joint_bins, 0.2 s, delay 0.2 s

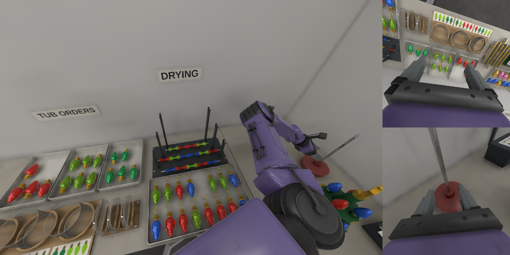R joints 94 28 -57 83 -4 -27 -66, 135 -809 122, -61 -62 -50, -71 70 -1, 58. L joints 168 44 16 88 -9 -110 34, 475 401 424, 0 0 -100, 21 98 0, 94. Torso joints 751. Base. Head -28 46. Camera 121 -38 708, 61 -33 -72, -47 -88 0

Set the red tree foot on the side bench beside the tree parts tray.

113 138 136 113 129 129 132 157 128 128 128 128 128 128 128 255 128 128 128 128 128 128
